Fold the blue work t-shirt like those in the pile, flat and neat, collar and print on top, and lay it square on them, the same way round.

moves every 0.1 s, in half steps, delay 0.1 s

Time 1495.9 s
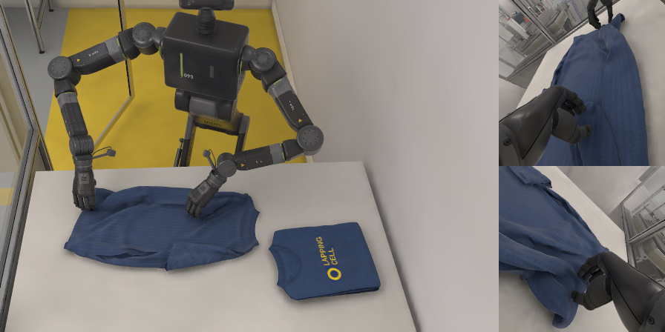C549 R387907545500600498514498401030t515524624i521569625m504570625r488570622l472572609e354833639 L484906544498600499582502558029t515475624i521431626m504431625r488430621l473429609e580838572

R500504503 L502504501
R502504501 L500506503
R502504501 L500504503
R502504501 L502504501
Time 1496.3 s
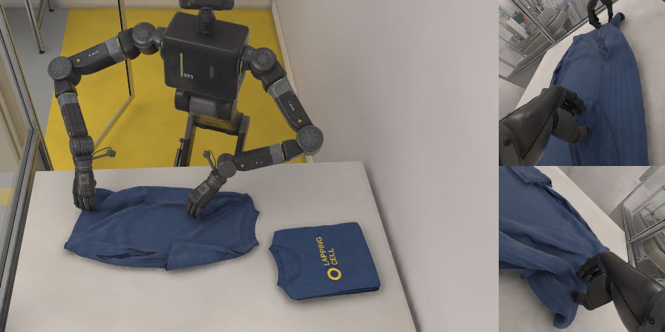C549 R387908545500600498514498401030t515524624i521569625m504570625r488570622l472572609e355834639 L484907544498600499582502558029t515475624i521431626m504431625r488430621l473429609e579838572

R502504501 L500504500
R502504501 L500506500
R500506503 L502506501
R499504502 L502504501
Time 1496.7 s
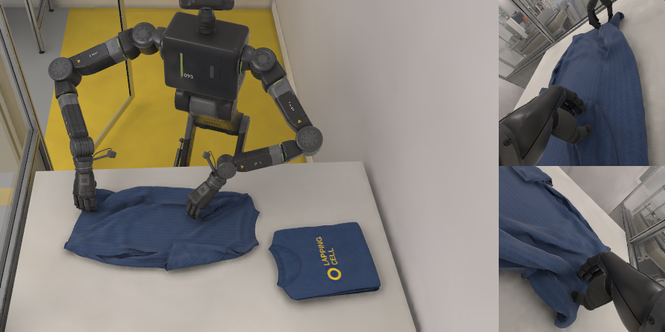C549 R387910545500600498514498401030t515524624i521569625m504570625r488570622l472572609e355834638 L484908543498600499582502558029t515475624i521431626m504431625r488430621l473429609e579839572

R500504500 L502504501
R502504501 L502504501
R502504501 L502504501
hold
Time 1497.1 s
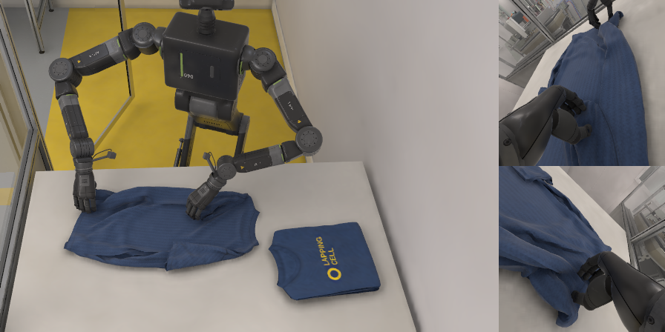C549 R387910545500600498514498401030t515524624i521569625m504570625r488570622l472572609e355835638 L484909543498600499582502558029t515475624i521431626m504431625r488430621l473429609e579839573

Lt500501500
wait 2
R500502503497500500500 L502500501
R500502503496500499500i500500501 L502502501
R500504503493500500500 L500504500
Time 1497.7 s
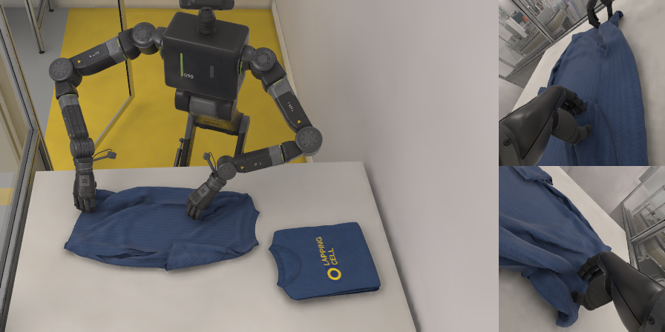C549 R387910545500600497514497401030t515524624i521569625m504570625r488570622l472572609e355835638 L484910544498600499582502558029t515476624i521431626m504431625r488430621l473429609e579840573

R500504503491500499500 L500506500
R500504503493500500500 L500506500
R500504503496500499500i500500499 L502506501t499501501
hold
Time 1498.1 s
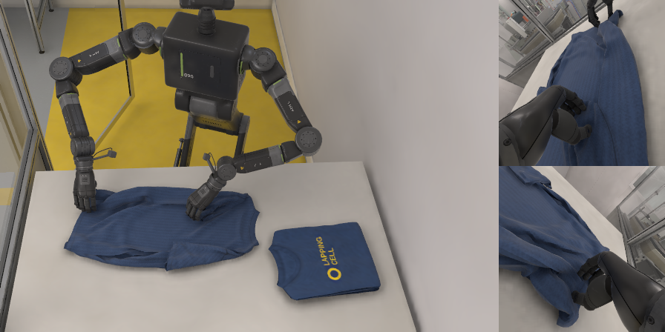C549 R387910545501600493514493401030t515524624i521569626m504570625r488570622l472572609e355836640 L484910544498600499582502558029t515476624i521431626m504431625r488430621l473429609e579840573

hold
Lt500501500i501499499
hold
Li500499500
Lt501501500
hold
Rt500503500i500498500m500498500r500497500l500497500 Lt501498500i500502500m500503500r500502500l500503500
Rt500505500i500496500m500496500r500495500l500495500 Lt500496500i500505500m500505500r500505500l500505500
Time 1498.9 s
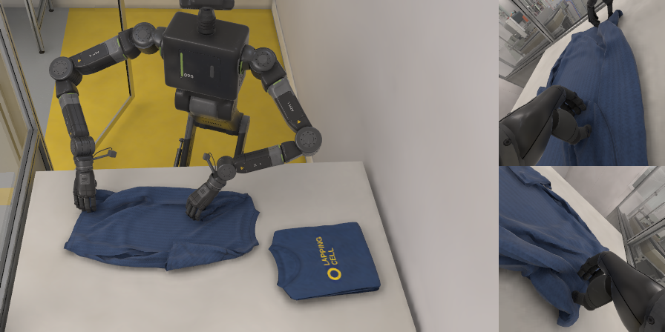C549 R387910546501600492514492401030t515524624i521569625m504570625r488570622l472572609e355836640 L484910544498600499582502558030t515475624i521430625m504431625r488430621l473429609e579840573

Rm500496500r500495500l500495500 Li500505500m500505500
Rt500505500i500496500m500496500r500494500l500494500 Lt500495500i500505500m500505500r500505500l500505500
Rt500504500i500496500m500495500r500494500l500494500 Lt501495500i500505500m500505500r500505500l500504500
Rt500504500i500496500r500494500l500494500 Lt501495500i500506500m500505500r500505500l500504500
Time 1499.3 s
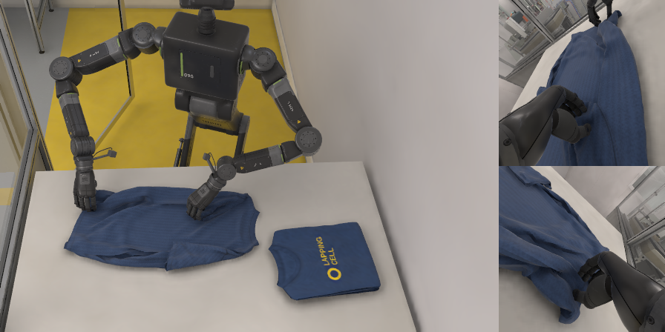C549 R387910546501600492514492401022t514529624i521565625m504565625r488564622l472566609e355836641 L484910544498600499582502558022t514473624i521436626m504436625r488435621l473434609e579840573

Rt501504500i500496500m500495500r500494500l500494500 Lt501495500i500506500m500506500r500505500l500504500
R500506500t501505500i500496500m500495500r500494500l500494500 Lt500494500i500506500m500506500r500505500l500504500
Rt501505500i500496500m500495500r500494500l500494500 Lt500494500i500507500m500506500r500505500l500504500
Rt500505500i500495500m500495500r500494500l500494500 Lt500493499i500507499m500506499r500505500l500504500
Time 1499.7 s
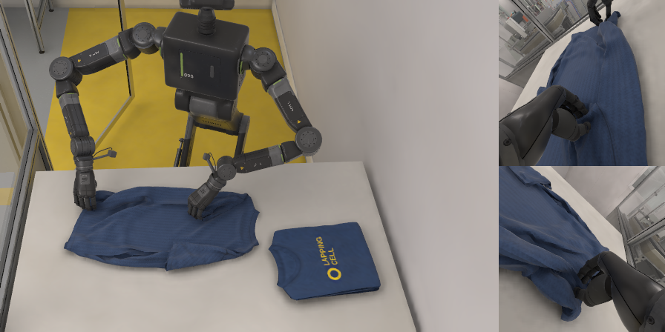C549 R387910546501600492514492401012t515533624i521560625m504559625r488556622l472558609e355836641 L484910544498600499582502558012t515469625i521442626m504442626r488441622l473440609e579840573

Rt500505500i500495500m500495500r500494500l501494500 Lt501497499i500508499m500507499r500505500l500504500
Rt500506500i500495500m500495500r500495499l501495500 Li500507498m500506499r500505500l500504500
Rt500507500i500494500m500494500 Lm500506499r500505500l500504500
Rt500502499i500493499m500494499 Lt501491498m500502499r500505500l500507500
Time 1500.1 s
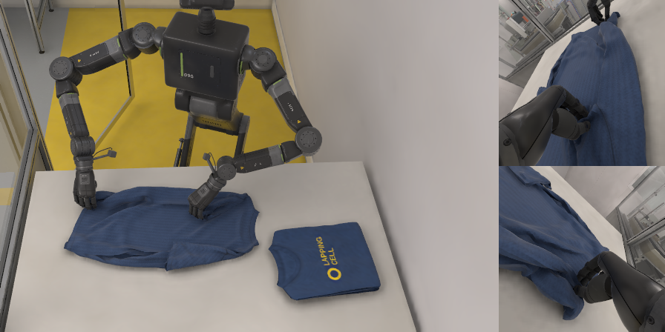C549 R387910545501600492514492401004t515536625i521556626m504554626r487548622l473550610e355836641 L484910544498600498582502558005t515468625i521449626m504448626r488448622l473445609e579840573

Ri500492498m500493499 Lt502477493i499510496m501505497
R500506500t501512497m500496498 Lt504466486i498516493m501508495
Rt502525491i499489495m501494496 Lt504464483i497519491m501510494l500501500
R500506503t504537484i498484492m501491494
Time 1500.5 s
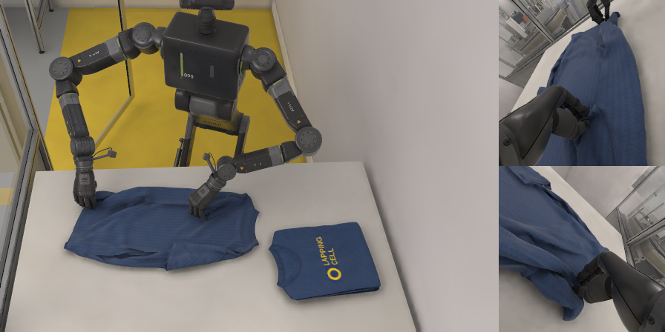C549 R387910545501600492514492401000t515536625i522551626m503551627r487547621l473549610e355836640 L484910544498600498582502558002t515466625i522449626m504448626r488452622l473451609e579840573

Rt504539481i497481491m501489494 Li498520491
hold
L500506500t504466484m500511495
Li496521490
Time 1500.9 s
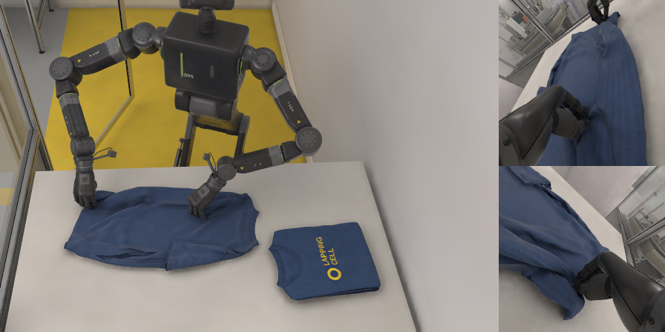C549 R387910545501600492514492401000t515540625i522553626m502552626r487547621l473549610e355836641 L484911544498600498582502558001t515464624i522449626m504448625r488453622l472451609e579840573

L502506501t504465484m501512495
Lt504464483i496521490
R502506501
Li496522489m504512494
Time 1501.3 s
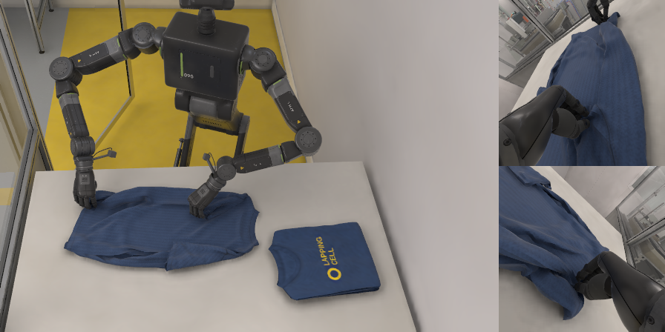C549 R387910545501600492514492401000t515541625i523553626m502552626r487547621l473549610e355836641 L483911544498600498582502558000t515464624i522449626m501450626r488453622l472451609e578840573

L503506500
hold
hold
hold
hold
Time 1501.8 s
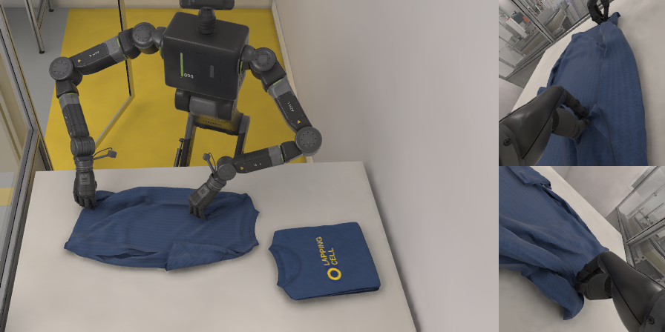C549 R387910545501600492514492401000t515541625i523553626m502552626r487547621l473549610e355836641 L484910543498600498582502558000t516465625i522449626m507449626r488453622l472451609e579840573

hold
hold
hold
hold
L502504501
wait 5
R500502503 L502500501
R500496503 L502494504
R499486504 L501484506
R498476506 L500476507
R498468506 L500470507t504464483
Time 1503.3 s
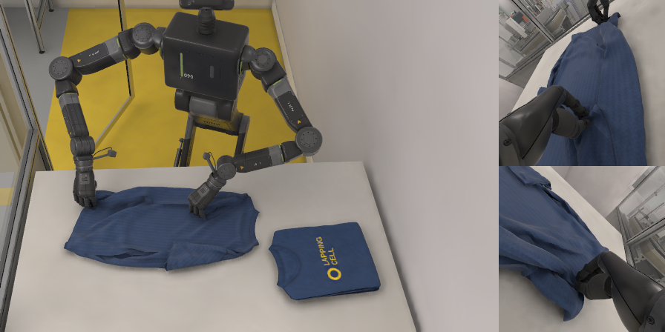C549 R386910546501600492514492401000t515542625i523552626m502552626r487547621l473549610e354835641 L484909544498600499582502558000t515464624i522450626m507449626r488453622l472451609e579840573

R498468506502500501500 L499468509
R500468507 L500468507
R500470507 L500470507
R498474506501500498500 L501474506501500498500
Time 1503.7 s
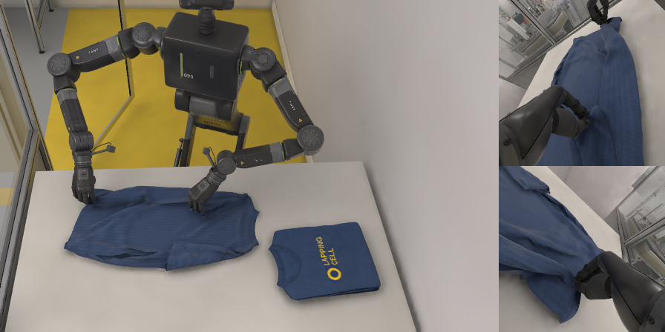C549 R386904547500600493514493401000t515542625i523552626m502552626r487547621l473549610e353832643 L483904545498600499582502558000t516464625i522449626m507449626r488453622l472451609e580838572

R500480503 L501482506
R500488503 L500490503
hold
hold
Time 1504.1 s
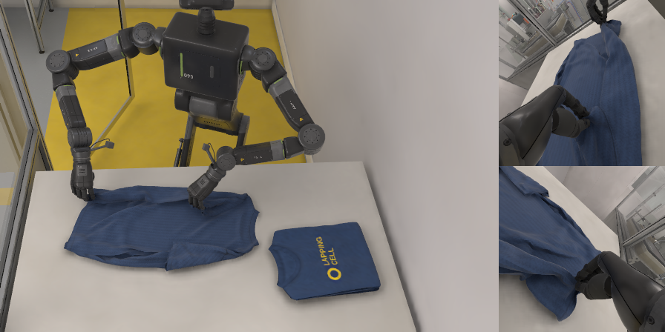C549 R386900547501600494514493401000t515542625i523552626m502552626r487547621l473549610e352831644 L483900546499600499582501558000t516464625i522449626m507449626r488453622l472451609e580836572

L502498501
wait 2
R498494506 L500498503
R497490510 L501498506
R493484517 L500496510
R491482523 L499496512
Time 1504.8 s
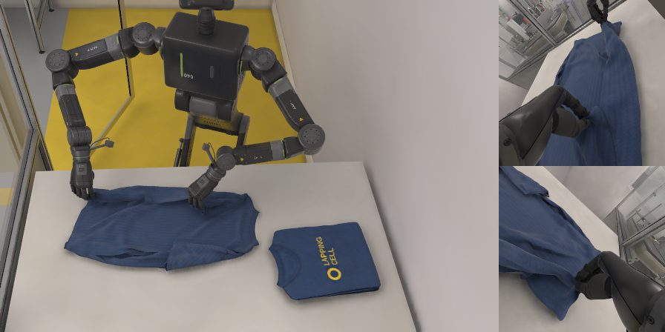C549 R385899548501600494514494401000t515542625i523552626m502552626r487547621l473549610e352830645 L483900546499600499582501558000t516464625i522449626m507449626r488453622l472451609e580836572

R487480532 L499496514
R487480538 L500496517
R487482542 L499496519
R488486541 L499496519
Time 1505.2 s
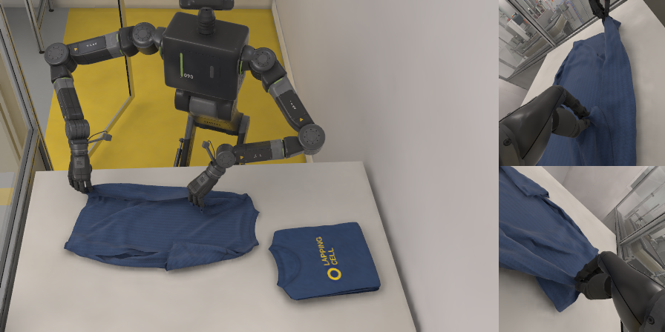C549 R383896554501600493514493401000t515542625i523552626m502552626r487547621l473549610e350826651 L483899549499600499582501558000t516464625i522449626m507449626r488453622l472451609e581837572

R488490541499500502500 L499496519
R489494539499502502500 L500496517
R491498540502504501500 L500496517
R491502540503504500500 L499496519
